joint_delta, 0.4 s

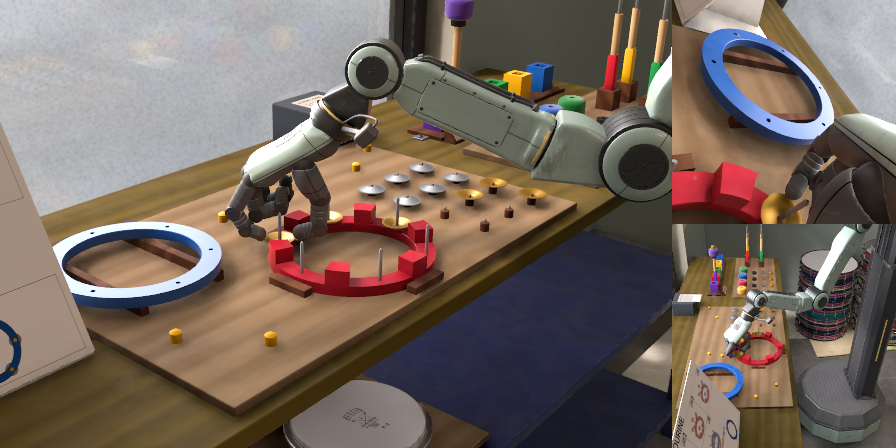R joints -26 23 89 6 -75 -10, 637 315 807, 0 -1 -100, 81 59 0, 20, tips 22 29 129, 23 83 131, 8 54 79, -13 50 70. Torso joints 595. Camera -97 1175 1320, 55 -74 -40, -80 -60 1

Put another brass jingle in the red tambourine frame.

R500504511500485502507t500494500i499507500m500500500r500500500
